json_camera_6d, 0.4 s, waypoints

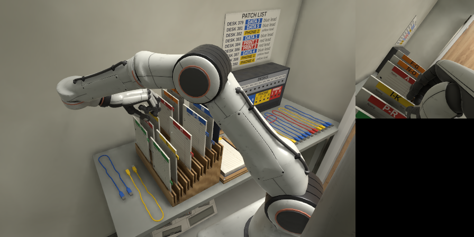R -111 -17 833, 42 61 67, 74 -66 13, 12, tips 22 50 177, 34 82 178, 9 83 178, -14 57 94, -30 55 85. Base. Camera 705, -1 -85 -53
{"arm": {"position": [-0.111, -0.017, 0.833], "rotation": [-0.520, -0.438, 0.733, 0.742, -0.657, 0.134], "gripper": 0.012, "thumb": [0.022, 0.050, 0.177], "index": [0.034, 0.082, 0.178], "middle": [0.009, 0.083, 0.178], "ring": [-0.014, 0.057, 0.094], "little": [-0.030, 0.055, 0.085]}, "base": [0.000, 0.000, 0.000]}

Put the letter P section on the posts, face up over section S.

{"arm": {"position": [-0.117, 0.017, 0.852], "rotation": [-0.520, -0.438, 0.734, 0.742, -0.657, 0.133], "gripper": 0.012, "thumb": [0.021, 0.049, 0.177], "index": [0.034, 0.083, 0.178], "middle": [0.009, 0.084, 0.178], "ring": [-0.014, 0.057, 0.094], "little": [-0.030, 0.055, 0.085]}, "base": [0.000, 0.000, 0.000]}
